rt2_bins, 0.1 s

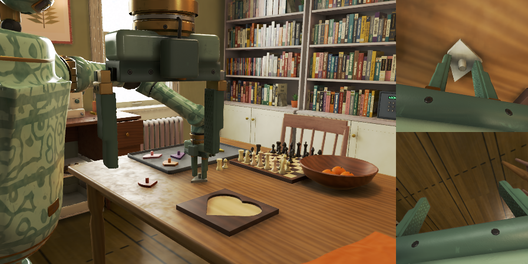R 444 -367 329, 0 -1 -100, 87 50 -1, 110. L 494 460 24, 0 -1 -100, 74 -67 1, 34. Base. Camera 476 -729 420, 1 98 -20, 100 -1 1

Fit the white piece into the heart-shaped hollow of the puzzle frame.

0 128 128 128 128 128 128 0 128 128 128 128 129 128 255 128 128 128
